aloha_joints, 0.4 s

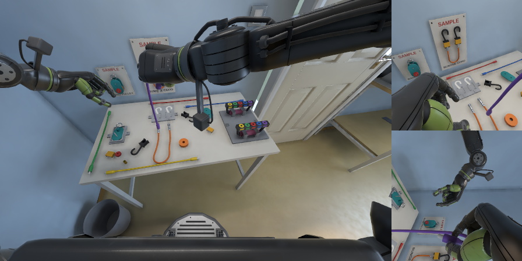R joints 134 23 -109 120 49 -28 34, 433 104 1199, 75 23 -62, -10 97 23, 3, tips 18 34 124, 16 60 126, 6 45 63, -10 43 56, -22 42 51. L joints 92 81 -74 112 94 -59 48, 474 301 1110, 5 -50 -86, -100 -9 -1, 22, tips 15 -21 125, 15 -72 125, 6 -44 74, -10 -40 66, -21 -39 60. Torso joints 422. Base. Head 0 50. Camera 100 2 1387, 64 0 -77, 0 -100 0
[1.607, 1.419, -1.300, 1.954, 1.639, -1.038, 0.831, 0.23, 0.015, -0.021, 0.125, 0.015, -0.072, 0.125, 0.006, -0.044, 0.074, -0.010, -0.040, 0.066, -0.021, -0.039, 0.060, 2.331, 0.401, -1.896, 2.086, 0.847, -0.487, 0.595, 0.03, 0.018, 0.034, 0.124, 0.016, 0.060, 0.126, 0.006, 0.045, 0.063, -0.010, 0.043, 0.056, -0.022, 0.042, 0.051, 0.422, 0.000, 0.000, 0.000, 0.001, 0.872]

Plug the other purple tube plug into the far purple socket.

[1.607, 1.419, -1.299, 1.955, 1.638, -1.039, 0.832, 0.23, 0.015, -0.021, 0.125, 0.015, -0.072, 0.125, 0.006, -0.044, 0.074, -0.010, -0.040, 0.066, -0.021, -0.039, 0.059, 2.663, 0.134, -2.123, 1.925, 1.294, -0.106, 0.276, 0.00, 0.019, 0.046, 0.121, 0.017, 0.049, 0.122, 0.006, 0.045, 0.063, -0.010, 0.043, 0.056, -0.021, 0.041, 0.052, 0.422, 0.000, 0.000, 0.000, 0.002, 0.872]
